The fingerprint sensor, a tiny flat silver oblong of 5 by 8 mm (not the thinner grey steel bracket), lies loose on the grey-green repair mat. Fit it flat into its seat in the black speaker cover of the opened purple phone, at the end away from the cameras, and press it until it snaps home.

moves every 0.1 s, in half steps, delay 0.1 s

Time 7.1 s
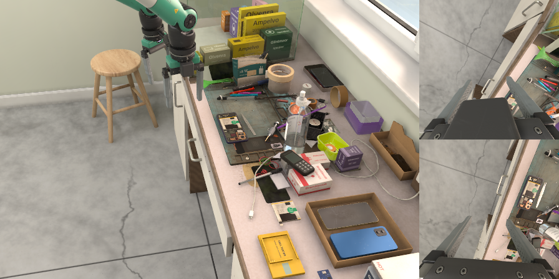C539 R488658489501600502592499539080e460548464 L467674550511599500571493570080e419572532

hold
B500500498
B499501493
B498502486
B497504478
B496505471
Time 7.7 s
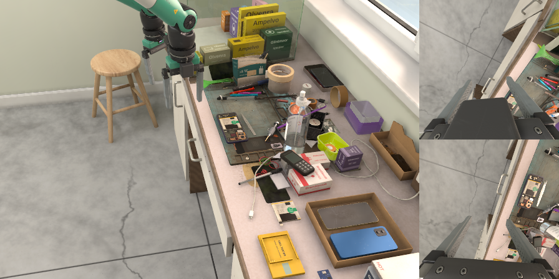C539 R488658487501600502593499537080e458548462 L468674549511599500573493568080e420572533

B495506464
B494507458
B493508451
B492509445
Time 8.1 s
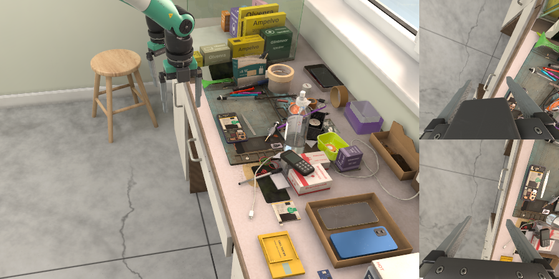C539 R486658480501600502597499526080e454548458 L474674543510599498580493560080e424572533

B492510440
B491511435
B491512431
B490513427
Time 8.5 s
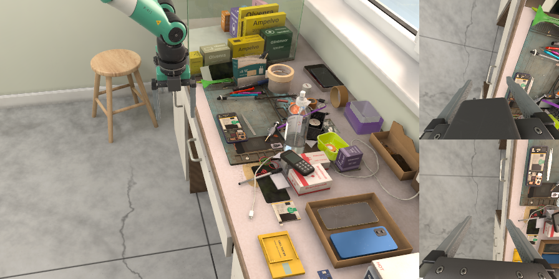C539 R482658469501600502600499508080e445548453 L481674533510599497590493544080e431572532

B490513423
B489514420
B489514418
B489514417
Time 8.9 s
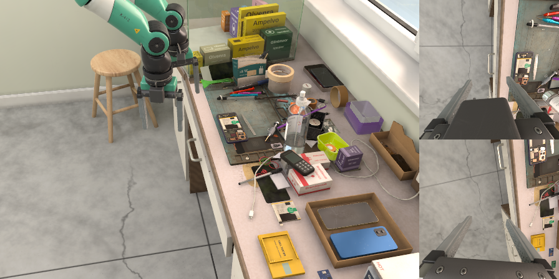C539 R473658457501600501599499484080e434548450 L487674519509599494597493522080e438572530

B489514415
B489515415
B489515415
B489514416
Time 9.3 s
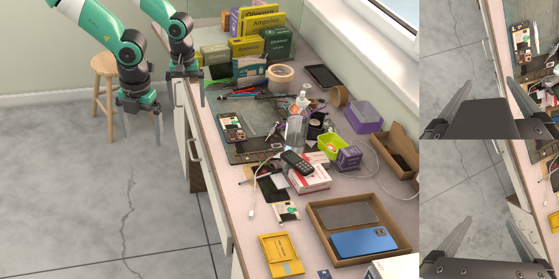C539 R461658446502600501592499460080e421548449 L491674503507599492600493497080e446572525

B489514418
B489514420
B490513423
B490512426
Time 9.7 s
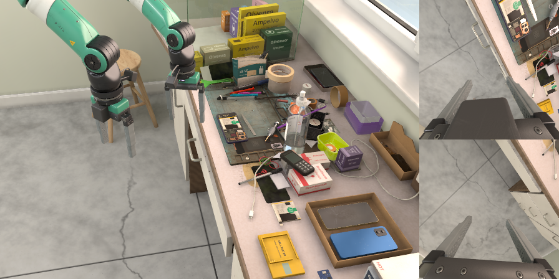C539 R447658438502600501579499439080e409548451 L490674487505599491596493472080e452572519

B491512430
B491511435
B492510440
B493509445
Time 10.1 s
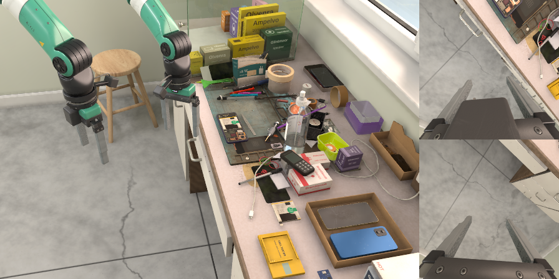C539 R434658435502600500565499424080e400548455 L486674473503599490588493453080e455572513

B493509450
B494507457
B495506464
B496505470
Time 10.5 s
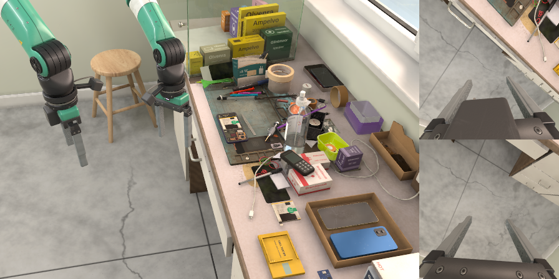C539 R425658434502600500553499415080e395548458 L481674465502599490581493441080e457572509

B497504477
B498502485
B499500492
hold
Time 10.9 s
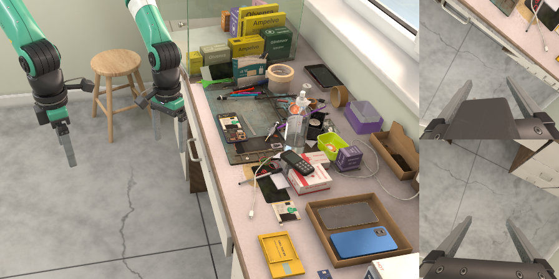C539 R421658434502600500548499412080e392548460 L479674461501599490577493436080e457572507

hold
hold
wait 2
L506500501500502500460
L512498503499502498460
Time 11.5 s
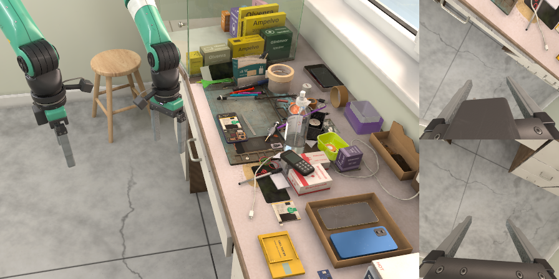C539 R421658434502600500548499412080e392548460 L479674461501599489577493436080e457572507

L525496506498504497460
L540494512496508495460
L555492518497510492460
L571490526497514490460
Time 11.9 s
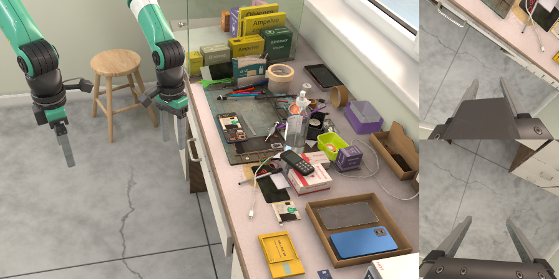C539 R421658434502600500548499412080e392548460 L485673463502599488574490434034e458572509

L587488536496516485466
L601486548496518482500
L605484560498520481500
L606484570500522480500
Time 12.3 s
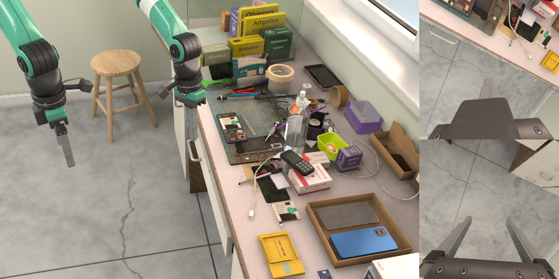C539 R421658434502600500548499412080e392548460 L500671469509598485566482427000e461573513

L602482578501522479500
L600482585504520479500
L596480593507520477500
L589480600510520477500
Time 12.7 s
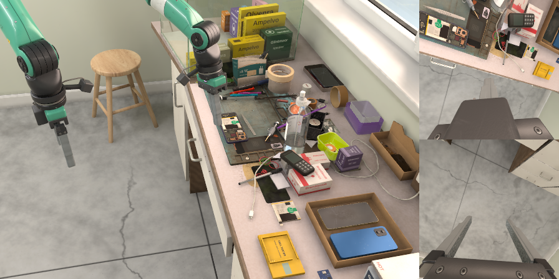C539 R421658434502600500548499412080e392548460 L516668483518597484554476420000e462573519

L582478608513520477500
L576478613514518479500
L568476619517518479500
L560476625518518481500
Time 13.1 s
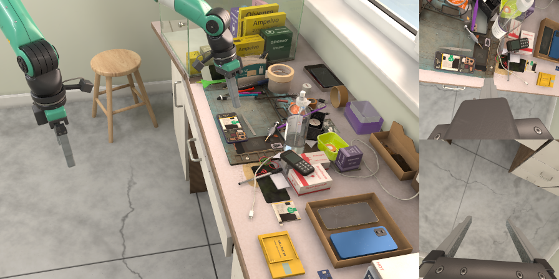C539 R421658434502600500548499412080e392548460 L529664501528595488542476413000e462574524

L551476630521518481500
L545476635524518481500
L535474638525518483500
L528474639526516485500
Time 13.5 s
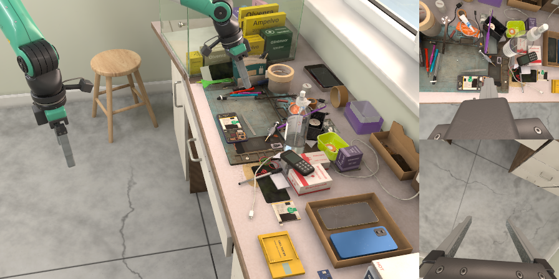C539 R421658434502600500548499412080e392548460 L537660522537593495530483406000e461574528

L519476630526514487500
L510478617525512490500
L504482599522510493500
L499484580519508495500
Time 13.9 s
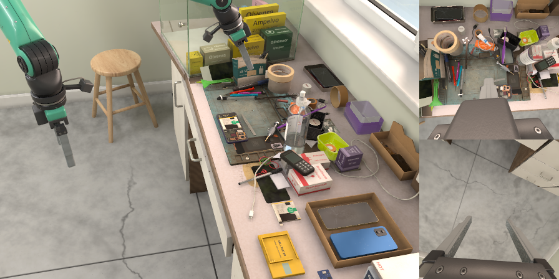C539 R421658434502600500548499412080e392548460 L540656542543590504522494403000e459575531

L498488555513506497500
L498492537509504498500
L498496520
hold
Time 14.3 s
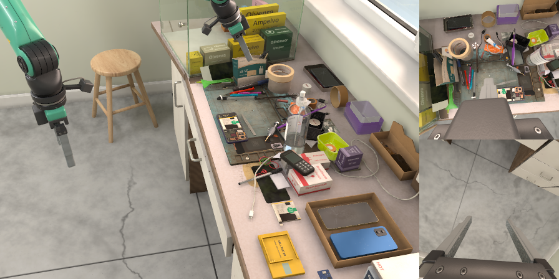C539 R421658434502600500548499412080e392548460 L539655550544589508519499402000e458575532

hold
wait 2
R500502500e500502500 L500504500
R500510500e500510500 L500512500e500510500
R500524500e500524500 L500524500e500524500
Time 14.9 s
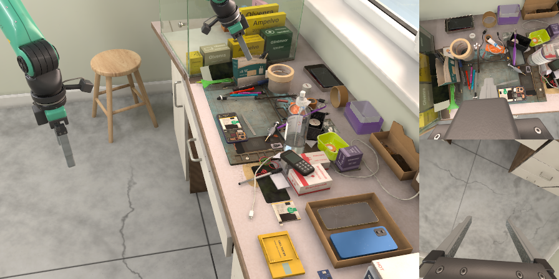C539 R421658434502600500548499412080e392549460 L539655550544589508519500402000e458575532

R500538500e500538500 L500538500e500540500
R500552500e492564509 L500550500e500548500
R500564500e474594525 L500564500e506552501
R500568500e476592524 L500566500e506556501
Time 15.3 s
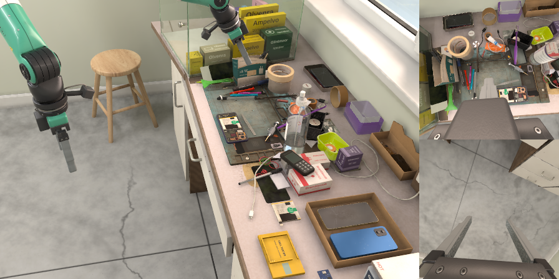C539 R421664434502600500548499412080e391558461 L539662550544589508519500402000e458582532

R500566500e484582515 L500564500e503558500
R502564499e492568506 L500562500e502558499
R502562499e497562502 L500560500e500558500
R502560499e500558500 L500558500e500560500
